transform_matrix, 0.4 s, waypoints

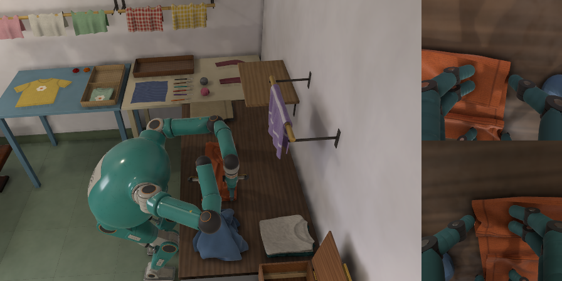R 356 -108 807, 0 6 -100, 4 100 6, 44, tips 0 -31 145, 12 30 147, -12 30 147. L 479 -111 809, 0 5 -100, -4 -100 -5, 44, tips 0 31 146, 12 -30 147, -12 -30 147. Base. Camera 397 -1225 2170, 0 74 -67, 100 -4 -5
right matrix: -0.999 0.040 0.003 0.356 0.040 0.998 0.055 -0.108 -0.001 0.055 -0.998 0.807; gripper: 0.044; thumb: 0.000 -0.031 0.145; index: 0.012 0.030 0.147; middle: -0.012 0.030 0.147
left matrix: 0.999 -0.036 0.002 0.479 -0.036 -0.998 0.047 -0.111 0.000 -0.047 -0.999 0.809; gripper: 0.044; thumb: 0.000 0.031 0.146; index: 0.012 -0.030 0.147; middle: -0.012 -0.030 0.147
base: 0.000 0.000 0.000

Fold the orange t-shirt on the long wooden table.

right matrix: -0.999 0.040 0.000 0.356 0.040 0.997 0.073 -0.109 0.003 0.073 -0.997 0.799; thumb: 0.000 -0.031 0.146
left matrix: 1.000 -0.025 -0.003 0.479 -0.025 -0.998 0.063 -0.109 -0.005 -0.063 -0.998 0.799; thumb: 0.000 0.030 0.146; middle: -0.012 -0.029 0.147
